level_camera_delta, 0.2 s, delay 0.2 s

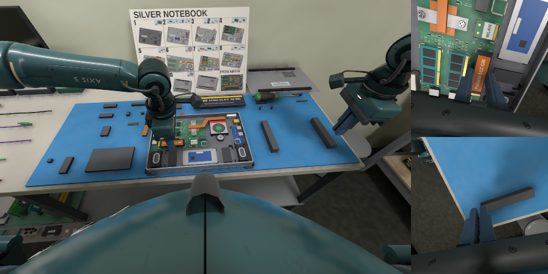R 364 339 298, 0 100 0, 5 0 100, 4. L -102 398 301, 0 100 1, 7 1 -100, 21. Base. Head 0 52. Camera 440, 0 78 62, 100 0 0

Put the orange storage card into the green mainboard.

R500500500500500500503 L500504500500500500515 B500500500
